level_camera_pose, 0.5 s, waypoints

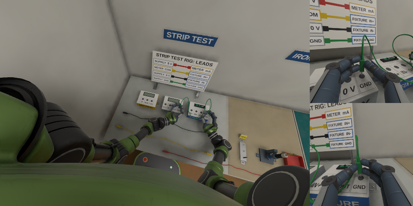R 382 848 355, 14 4 99, 99 0 -14, 6, tips 0 -16 146, 12 7 146, -12 7 146. L 178 845 410, 57 3 82, 82 7 -57, 6, tips 0 13 145, 12 -10 146, -12 -9 146. Base. Camera 936, 0 89 46, 100 0 0
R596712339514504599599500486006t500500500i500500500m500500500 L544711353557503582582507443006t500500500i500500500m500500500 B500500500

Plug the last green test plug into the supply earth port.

R595715339514504599599500486000t500526488i500481490m500480489 L544714352557504582582508443000t500482493i500516492m500516492
